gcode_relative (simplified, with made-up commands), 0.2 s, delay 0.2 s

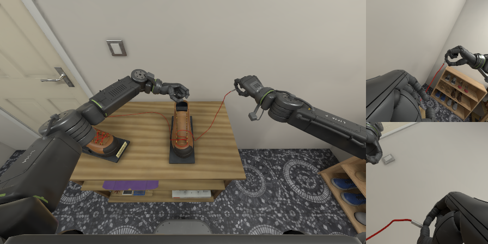R 604 -225 368, 72 17 -67, 54 46 70, 0, tips 15 32 90, 16 43 92, 6 38 55, -9 35 49, -18 34 44. L 566 -10 335, -63 -65 -43, -72 69 0, 6, tips 15 -26 91, 15 -53 92, 6 -37 63, -8 -34 55, -18 -32 50. Base. Head 0 50. Camera 132 -1 714, 64 0 -77, 0 -100 0

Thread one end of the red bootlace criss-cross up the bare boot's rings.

T1 G91 G1 X-19.2 Y37.3 Z-5.6 A-6.5 B-2.0 C-0.4 S0.4
T1 M100 (little) 0.7 -1.1 0.4
T2 G91 G1 X-6.6 Y-20.1 Z-8.3 A0.0 B0.0 C0.0 S6.4
